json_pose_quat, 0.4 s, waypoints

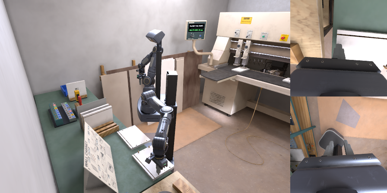R 150 -418 155, 0 0 -100, -71 -71 0, 34. L -11 816 48, -1 0 -100, 60 -80 0, 0. Base. Camera 42 1611 946, 3 -90 -43, -100 -3 -1
{"right": {"position": [0.150, -0.418, 0.155], "rotation": [0.001, -0.924, 0.382, -0.002], "gripper": 0.034}, "left": {"position": [-0.011, 0.816, 0.048], "rotation": [0.001, -0.949, -0.316, 0.003], "gripper": 0.000}, "base": [0.000, 0.000, 0.000]}

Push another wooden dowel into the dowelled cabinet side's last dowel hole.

{"right": {"position": [0.150, -0.418, 0.156]}, "left": {"position": [0.010, 0.830, 0.132], "rotation": [0.040, -0.934, -0.352, -0.048], "gripper": 0.018}}
